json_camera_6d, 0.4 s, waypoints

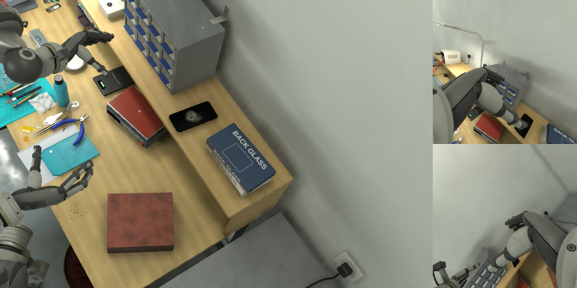R -288 26 895, 23 -83 51, 95 30 5, 81, tips 13 -10 103, 18 89 104, 3 90 105, -11 90 102, -24 88 86. L -249 -205 1094, 74 25 63, 2 92 -39, 81, tips 13 10 103, 18 -89 104, 3 -89 105, -11 -90 102, -24 -88 86. Camera 1466, 16 -48 -86
{"right": {"position": [-0.288, 0.026, 0.895], "rotation": [0.192, -0.470, -0.862, 0.953, 0.298, 0.050], "gripper": 0.081, "thumb": [0.013, -0.010, 0.103], "index": [0.018, 0.089, 0.104], "middle": [0.003, 0.090, 0.105], "ring": [-0.011, 0.090, 0.102], "little": [-0.024, 0.088, 0.086]}, "left": {"position": [-0.249, -0.205, 1.094], "rotation": [0.677, -0.299, -0.673, 0.017, 0.920, -0.392], "gripper": 0.081, "thumb": [0.013, 0.010, 0.103], "index": [0.018, -0.089, 0.104], "middle": [0.003, -0.089, 0.105], "ring": [-0.011, -0.090, 0.102], "little": [-0.024, -0.088, 0.086]}}

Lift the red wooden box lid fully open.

{"right": {"position": [-0.289, 0.025, 0.895], "rotation": [0.190, -0.470, -0.862, 0.954, 0.297, 0.048], "gripper": 0.081, "thumb": [0.013, -0.010, 0.103], "index": [0.018, 0.089, 0.104], "middle": [0.003, 0.090, 0.105], "ring": [-0.011, 0.090, 0.102], "little": [-0.024, 0.088, 0.086]}, "left": {"position": [-0.236, -0.128, 1.147], "rotation": [0.702, -0.523, -0.483, -0.024, 0.661, -0.750], "gripper": 0.081, "thumb": [0.013, 0.010, 0.103], "index": [0.018, -0.089, 0.104], "middle": [0.003, -0.089, 0.105], "ring": [-0.011, -0.090, 0.102], "little": [-0.024, -0.088, 0.086]}}
